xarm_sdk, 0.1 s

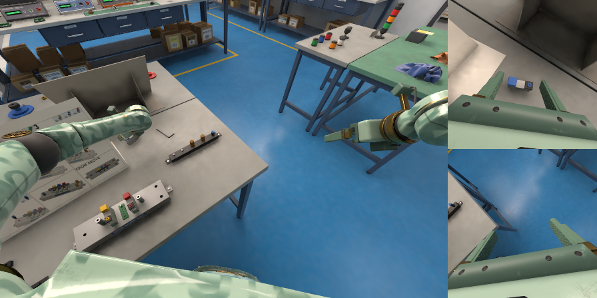R 511 -297 241, 54 12 -83, 20 -98 -1, 110. L 590 508 59, 26 66 -71, 93 -38 0, 76. Base. Camera 136 11 600, 61 9 -78, 15 -99 0
right.set_servo_cartesian([511.0, -296.9, 241.0, -179.1, -33.4, 11.2])
right.set_gripper_position(850)
left.set_servo_cartesian([589.7, 507.7, 59.1, -179.7, -45.0, 67.6])
left.set_gripper_position(584)
base.move(0.0, 0.0, 0.0)

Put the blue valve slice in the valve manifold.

right.set_servo_cartesian([510.9, -297.1, 241.3, -179.1, -33.5, 11.2])
left.set_servo_cartesian([589.3, 507.9, 41.5, -179.9, -45.0, 67.7])
base.move(0.2, 0.0, 0.0)
